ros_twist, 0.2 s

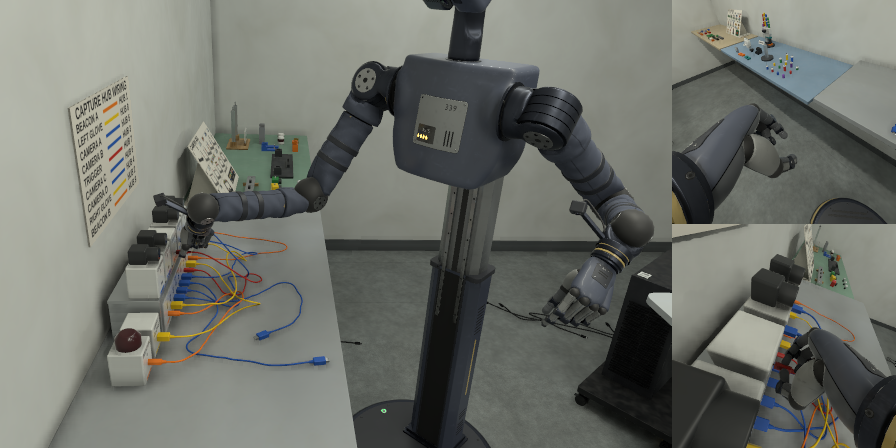R 498 -494 122, 24 -26 -93, -72 -69 1, 0, tips 16 36 106, 18 56 109, 5 40 64, -10 38 59, -20 38 54. L 264 372 241, 19 -49 -85, -93 -36 0, 17, tips 15 -24 124, 15 -69 126, 6 -43 74, -9 -40 66, -21 -39 60. Base. Camera 1180 631 776, -69 -60 -40, -67 74 5

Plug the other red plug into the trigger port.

right_twist: {linear: {x: 0.015, y: -0.011, z: 0.005}, angular: {x: 0.00, y: 0.01, z: -0.02}}
right_gripper: {position: 0.000}
right_thumb: {thumb_x: 0.000, thumb_y: 0.000, thumb_z: 0.000}
right_index: {index_x: 0.000, index_y: 0.000, index_z: 0.000}
right_middle: {middle_x: 0.000, middle_y: 0.000, middle_z: 0.000}
right_ring: {ring_x: 0.000, ring_y: 0.000, ring_z: 0.000}
right_little: {little_x: 0.000, little_y: 0.000, little_z: 0.000}
left_twist: {linear: {x: 0.000, y: 0.000, z: 0.000}, angular: {x: 0.00, y: 0.00, z: 0.00}}
left_gripper: {position: 0.017}
left_thumb: {thumb_x: 0.000, thumb_y: 0.000, thumb_z: 0.000}
left_index: {index_x: 0.000, index_y: 0.000, index_z: 0.000}
left_middle: {middle_x: 0.000, middle_y: 0.000, middle_z: 0.000}
left_ring: {ring_x: 0.000, ring_y: 0.000, ring_z: 0.000}
left_little: {little_x: 0.000, little_y: 0.000, little_z: 0.000}
cmd_vel: {linear: {x: 0.000, y: 0.000}, angular: {z: 0.00}}
